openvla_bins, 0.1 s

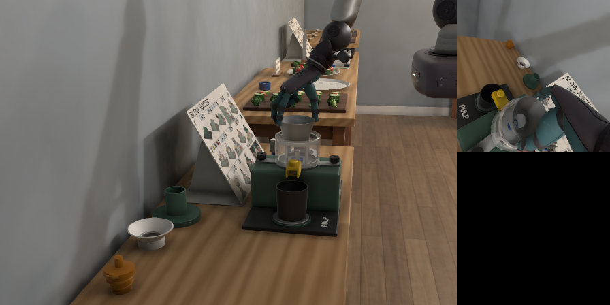R 181 -89 1438, 3 95 31, -97 11 -24, 88, tips 15 -4 124, 24 100 125, 6 100 125, -10 43 56, -22 42 51. Base. Camera 603, -3 -95 -30

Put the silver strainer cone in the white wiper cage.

128 128 128 128 128 128 195 128 128 128 128 128 128 128 128 128 128 128 128 128 128 128 128 128 128
